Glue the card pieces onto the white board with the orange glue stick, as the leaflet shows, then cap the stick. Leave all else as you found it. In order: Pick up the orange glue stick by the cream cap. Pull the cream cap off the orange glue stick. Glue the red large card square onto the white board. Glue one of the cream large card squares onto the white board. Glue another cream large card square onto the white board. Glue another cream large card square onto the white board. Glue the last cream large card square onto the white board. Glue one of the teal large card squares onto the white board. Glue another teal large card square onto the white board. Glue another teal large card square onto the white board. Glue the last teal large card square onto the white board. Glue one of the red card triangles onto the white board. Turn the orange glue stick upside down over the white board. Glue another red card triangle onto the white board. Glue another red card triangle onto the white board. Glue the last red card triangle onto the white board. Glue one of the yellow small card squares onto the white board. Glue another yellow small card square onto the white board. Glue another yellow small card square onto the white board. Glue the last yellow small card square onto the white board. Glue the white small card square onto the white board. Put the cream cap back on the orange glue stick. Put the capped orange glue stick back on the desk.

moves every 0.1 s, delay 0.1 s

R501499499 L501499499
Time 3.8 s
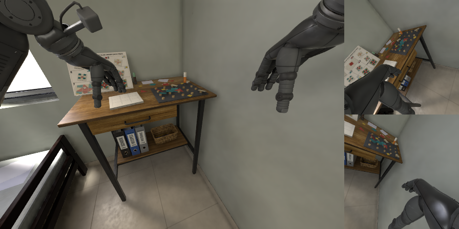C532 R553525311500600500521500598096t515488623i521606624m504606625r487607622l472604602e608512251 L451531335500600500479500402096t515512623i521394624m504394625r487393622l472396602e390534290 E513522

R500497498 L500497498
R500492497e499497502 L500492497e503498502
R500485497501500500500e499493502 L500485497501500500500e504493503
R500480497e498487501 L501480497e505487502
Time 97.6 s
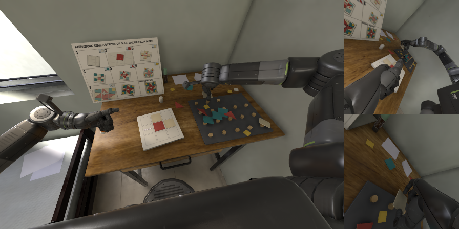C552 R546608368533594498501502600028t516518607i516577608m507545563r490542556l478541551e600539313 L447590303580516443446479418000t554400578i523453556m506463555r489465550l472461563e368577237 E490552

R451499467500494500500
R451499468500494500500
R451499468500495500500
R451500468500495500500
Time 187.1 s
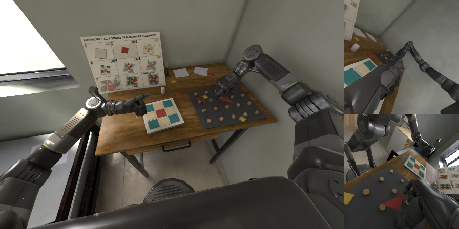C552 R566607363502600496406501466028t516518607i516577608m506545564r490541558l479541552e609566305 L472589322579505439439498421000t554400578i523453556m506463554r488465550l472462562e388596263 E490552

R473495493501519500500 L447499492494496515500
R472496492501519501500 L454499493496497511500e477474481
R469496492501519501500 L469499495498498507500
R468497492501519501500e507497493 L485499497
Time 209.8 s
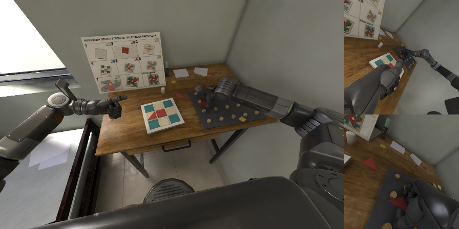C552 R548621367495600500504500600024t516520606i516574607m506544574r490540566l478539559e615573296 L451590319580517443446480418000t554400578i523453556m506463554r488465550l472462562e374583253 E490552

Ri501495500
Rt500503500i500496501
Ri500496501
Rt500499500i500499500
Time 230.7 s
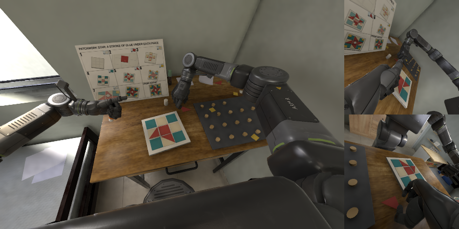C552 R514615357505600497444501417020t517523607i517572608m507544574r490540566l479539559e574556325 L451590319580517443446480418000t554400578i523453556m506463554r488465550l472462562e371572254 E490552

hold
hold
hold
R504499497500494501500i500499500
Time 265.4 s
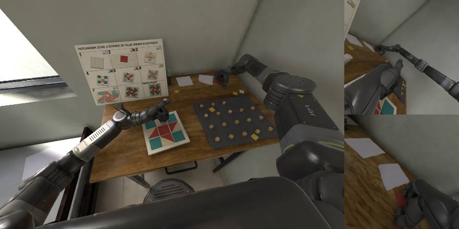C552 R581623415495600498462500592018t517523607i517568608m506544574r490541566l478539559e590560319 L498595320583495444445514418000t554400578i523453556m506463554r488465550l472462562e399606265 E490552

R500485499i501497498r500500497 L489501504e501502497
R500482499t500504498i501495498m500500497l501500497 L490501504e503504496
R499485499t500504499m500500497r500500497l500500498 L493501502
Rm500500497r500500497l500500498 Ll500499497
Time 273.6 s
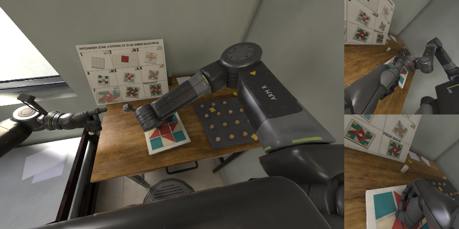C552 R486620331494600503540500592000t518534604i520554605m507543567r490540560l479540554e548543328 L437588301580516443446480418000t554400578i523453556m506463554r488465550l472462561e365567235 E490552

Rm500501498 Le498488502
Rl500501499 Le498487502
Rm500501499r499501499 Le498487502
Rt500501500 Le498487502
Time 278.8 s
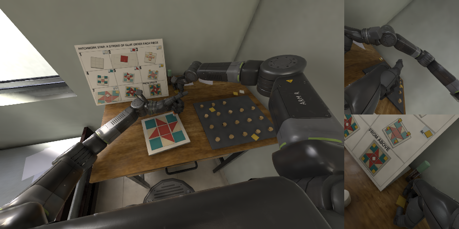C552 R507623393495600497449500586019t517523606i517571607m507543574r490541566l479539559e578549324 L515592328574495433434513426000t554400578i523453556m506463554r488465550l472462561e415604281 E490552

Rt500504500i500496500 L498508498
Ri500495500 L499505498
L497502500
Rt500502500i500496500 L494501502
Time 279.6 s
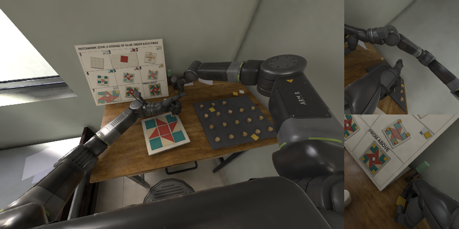C552 R507622393496600497449501586012t517527606i518564607m507543573r490541565l479539559e578548324 L512595329574495433434514426000t554400578i523453556m506463554r488465550l472462561e416606279 E490552

R500486499m500500497r500500497l501501498
Rm500500497l501501498 L496501500
Rm500500497r500500497l501501498
R499498499t499503498m500500497r500501497l500500498
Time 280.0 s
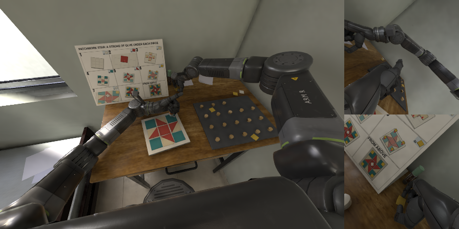C552 R507618393495600497449500586011t518528607i518564608m507543569r490541561l479540555e579546324 L510595330574495433434514426000t554400578i523453556m506463554r488465550l472462561e416606279 E490552

hold
Rm500501498r500501498l500501498
hold
R499499499
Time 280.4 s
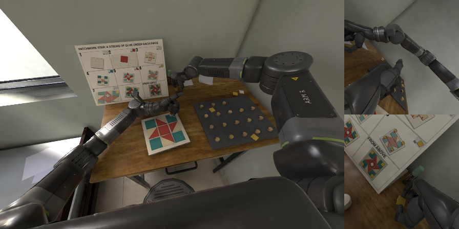C552 R507618393495600497449500586011t518528606i518565608m507544565r490542558l479541552e579546324 L510595330574495433434515426000t554400578i523453556m506463554r488465550l472462561e416606279 E490552

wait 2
R499499499 L498495500
R499497498 L495489498499500501500
R498490491500501500500e503489498 L485483493499499505500
R497482482500503500500 L474484487497497509500
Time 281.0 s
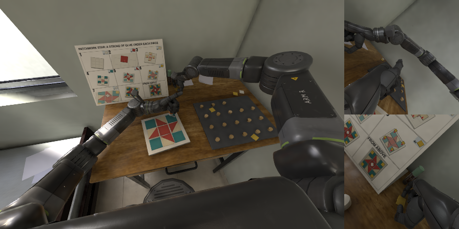C552 R507617392495600497449501586011t518528606i518565608m507544565r490542558l479541552e579545323 L509593329574495433434513426000t554400578i523453556m506463554r488465550l472462561e412604278 E490552

R495479468501504500500 L460488481496496511500
R494483457501505500500 L451492476496496511500
R494489451500505500500 L447496474497496511500e447476469
R494493449499505500500 L446498474497497511500
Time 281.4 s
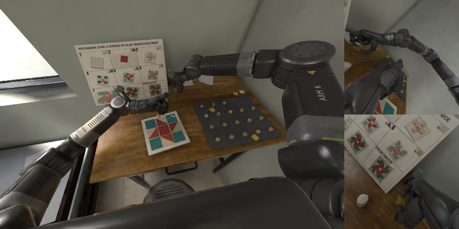C552 R506610380495600498455499589011t518528606i518565608m507544565r490542558l479541552e586537320 L493589322578503437437499422000t554400578i523453556m506463554r488465550l472462561e392596269 E490552

R494497450499505500500 L446500475496497510500
R494499450500505500500e504495497 L447500476496498509500
R494503449500505500500 L447500476497498510500
R494506452500505500500 L448500476497498509500
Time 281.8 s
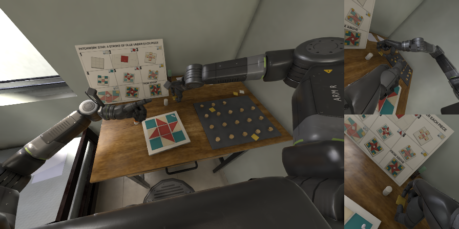C552 R503610360495600499461499592011t518528606i518565608m507544565r490542558l479541552e589536319 L472590312580511441442487419000t554400578i523453556m506463554r488465550l472462561e376586253 E490552

R495511460499505500500 L454499478498498507500
R497513471499504500500 L463499482499499504500
R499510484t500502499i501494497m500500499r500501499 L479499490e491486485
L492499496
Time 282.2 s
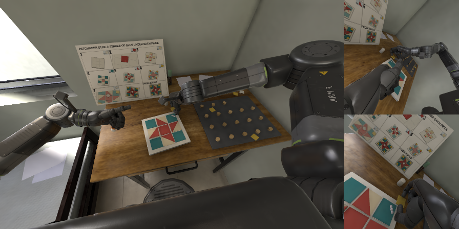C552 R502614346494600499467500594011t518528606i518565608m507544565r490542558l479541552e588540321 L454590305581517443446480418000t554400578i523453556m506463554r488465550l472462561e369578242 E490552

hold
hold
R501499499
hold
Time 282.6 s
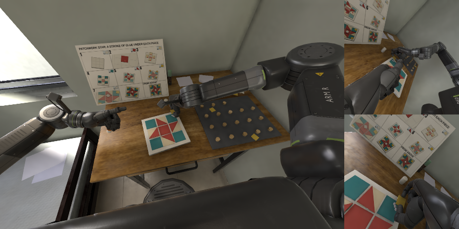C552 R502615345495600498467500594011t518528607i518564608m507544564r490543557l479541552e588540320 L453590304580517443446480418000t554400578i523453556m506463554r488465550l472462561e369577241 E490552

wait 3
R503499499 L502499500
L503499500
hold
hold
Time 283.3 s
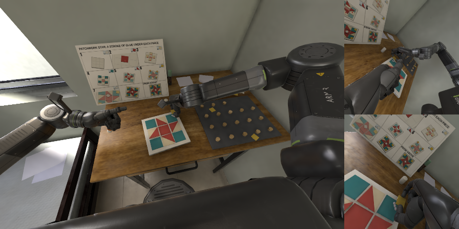C552 R502615345495600498467500594011t518528607i518564608m507544564r490543557l479541552e588540320 L454590305580517443446480418000t554400578i523453556m506463554r488465550l472462561e369577242 E490552

hold
R499506494500501501500
R498512489499501502500e498508502
R499513490499501502500e497507502
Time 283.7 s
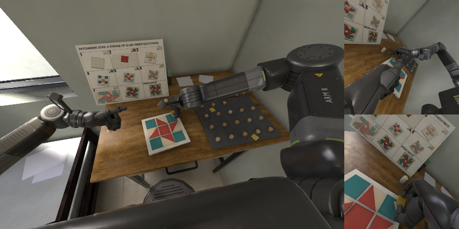C552 R501617343493600498468500595011t518528607i518564608m507544564r490543557l479541552e588541321 L454590305580517443446480418000t554400578i523453556m506463554r488465550l472462561e369577242 E490552

R500508496
R501503499
Ri500496498 L501500499
Rt500501500i500499500
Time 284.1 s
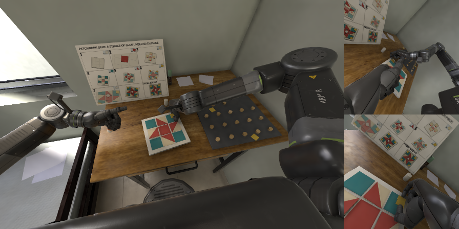C552 R501619342492600497468500595011t518528607i518564608m507544564r490543557l479541552e587542321 L454590305580517443446480418000t554400578i523453556m506463554r488465550l472462561e369577242 E490552

R501498499t500499500i500501500
Rt500498500
Rt500497500i500503500
R501499499t499496500i499506500m500499504r500499502l500499502
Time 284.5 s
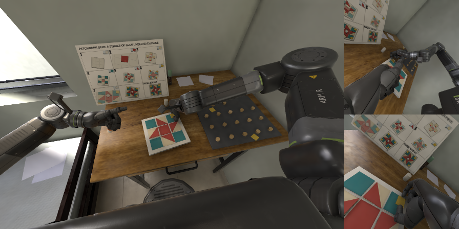C552 R501619342493600497468500595014t518526607i518566608m507544564r490543557l479541552e587542321 L454590305580517443446480418000t554400578i523453556m506463554r488465550l472462561e369577242 E490552

Ri499505500m500500506r500500504
Rm500500506r500500504l501498504
Rm499500506r500500504l501498503
R501498499l500499503
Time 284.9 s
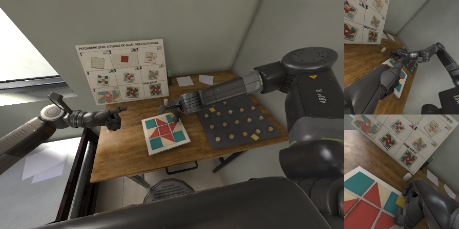C552 R501619342492600497468500595019t517523607i517571608m507544571r490542562l479539556e587542321 L454590305580517443446480418000t554400578i523453556m506463554r488465550l472462561e369577242 E490552

Rt500503500i500497500m500500503r500498505l500500504
R500497499t501509500i501491500
Rt500512499i501488500m500500501
Ri501492500
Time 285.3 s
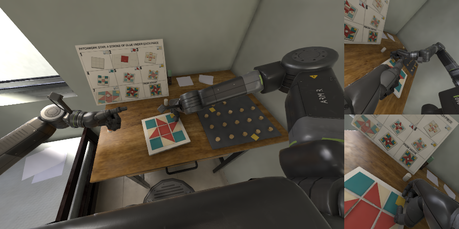C552 R501619342492600497468500595008t517530607i518563608m506544574r490540566l479539560e587542321 L454590305580517443446480418000t554400578i523453556m506463554r488465550l472462561e369577242 E490552

Ri501495500
R501502499t500499500i500499499
R501505498t501494499i501496498m500500499r500500498l500500499
R501505498t501496500i500498500m500501500r500500499l500499500
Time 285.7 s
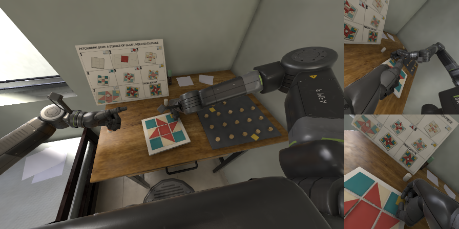C552 R501619342492600498468500595002t517534606i519558607m506543574r490540566l479539560e587543321 L454590305580517443446480418000t554400578i523453556m506463554r488465550l472462561e369577242 E490552

Rt500503500
Rt500503501m500500501r500500501
Rt500504501
Rt500499500i500499500l500501500
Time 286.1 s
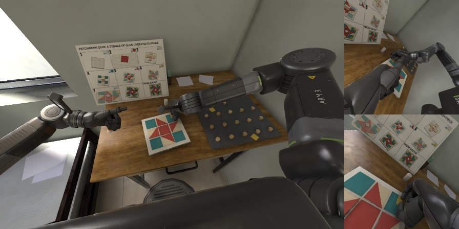C552 R501620342492600498468500595001t517535606i519557607m506544574r490540566l479538560e587543321 L454590305580517443446480418000t554400578i523453556m506463554r488465550l472462561e369577242 E490552

R501498499t500502499i500497499m500500498r500500498l501501498 L512499499
R501490499i500496499m500500497r500500497 L533499498501499499500
R506481498500499500500m500500497l501500497 L551499497502497497500
R516476495501498500500t500502499m500500497r500500497 L558498497503495494500
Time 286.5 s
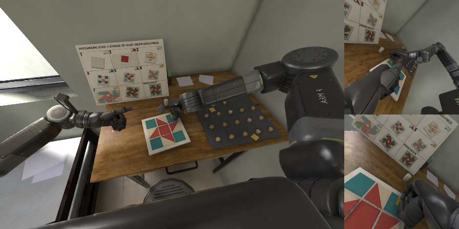C552 R502616342492600497468500595000t518537605i519554606m506543572r490540564l479539558e589541320 L465590304581516444447482417000t554400578i523453556m506463554r488465550l472462561e371581245 E490552

R530479490501497500500t501500500i500501500r500500498 L559498496504494493500
R542482486500495499500t500494502i499508501m500500501r500500501l500500501e544488472 L560498496504493493500e517520519
R549487483500495499500t499488502i498515501e550492463 L559498497504493493500e519519522
R552489483500495499500t499489500i498516501m500499503r500501503l500500503e553499455 L559498497504493493500e522518526
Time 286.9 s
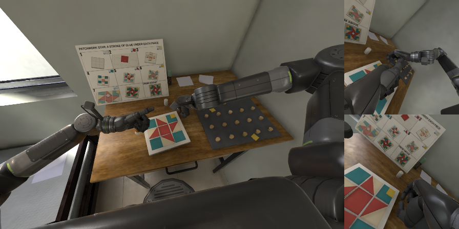C552 R516609337493600498462499593005t518532606i518561607m506543571r490540563l479539557e604537310 L488590304587510451452491413000t554400578i523453556m506463554r488465550l472462561e378589253 E490552

R552492483500495500500t499491501m500500502r500500502l500500502e553507448 L559499497505493493500e525517530
R552493483500496500500t499495500m500500502r500500502e551511441 L558498497505493493500
R552495482500496499500t500497501e548521434 L558500497505492492500
R551496482500496499500t500499500e541529428 L558500497505492491500
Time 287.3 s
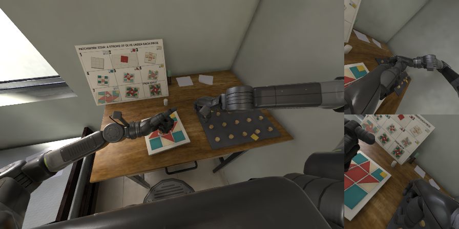C552 R537606331494600498457499590019t517523606i517571608m506543574r490540566l479539559e625542287 L511589304592504460460501408000t554400578i523453556m506463554r488465550l472462561e388595266 E490552

R551498483500496499500 L551505496506492490500
R552498483500496499500 L541510498506491491500e535505530
R552499483500496499500 L527512498504493493500e527513513
R551499482500496499500 L512506499e514507506
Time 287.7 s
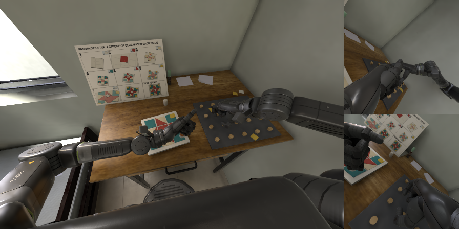C552 R558606324494600498452499588019t517523607i517571608m506543574r490540566l479539559e635555256 L529592303595495469470513405000t554400578i523453556m506463554r488465550l472462561e400596279 E490552

R550500483500496499500 Le504503501
R550501483500495499500 L498500500500499500500
R551503484500495499500e490518446
R551505485501494499500e488514454
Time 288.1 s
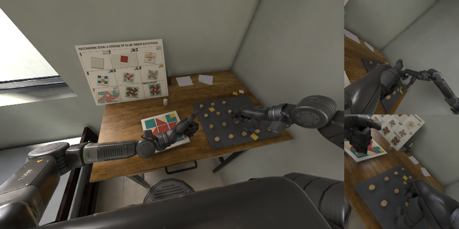C552 R579606317495600498447499585019t517523607i517571608m506543574r490540566l479539559e633564231 L530592303596494471472513405000t554400578i523453556m506463554r488465550l472462561e402597279 E490552

R546508486500494498500e489512465
R538510488500495498500
R524509493500497499500
R511505497
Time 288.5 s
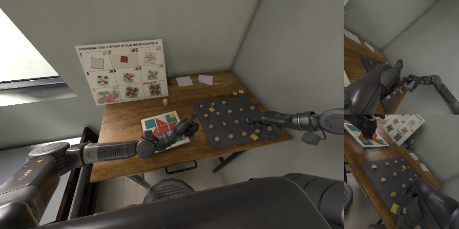C552 R594610313496600499442498581019t517523607i517571608m506543574r490540566l479539559e629568220 L530593303596494471472513405000t554400578i523453556m506463554r488465550l472462561e401597279 E490552

hold
R499500501 L498499501
hold
hold
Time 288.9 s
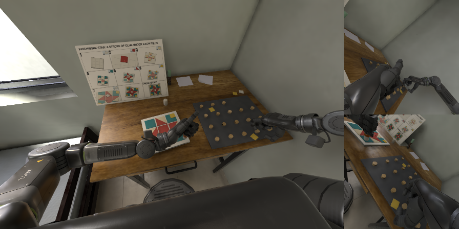C552 R595611312496600499442499581019t517523607i517571608m506543574r490540566l479539559e629568219 L530593303596494471472513405000t554400578i523453556m506463554r488465550l472462561e401597279 E490552

hold
R499499500
hold
R497499501 L497500502
L496501503
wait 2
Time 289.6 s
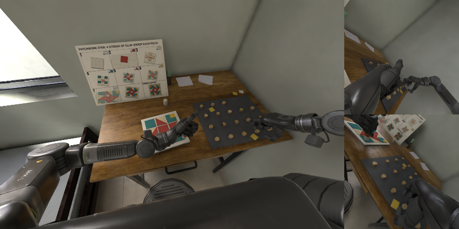C552 R595611312496600499442499581019t517523607i517571608m506543574r490540566l479539559e629567220 L529593303595495471472513405000t554400578i523453556m506463554r488465550l472462561e401597278 E490552

hold
R499512502499499500500
R499524503
R499525503e501501503
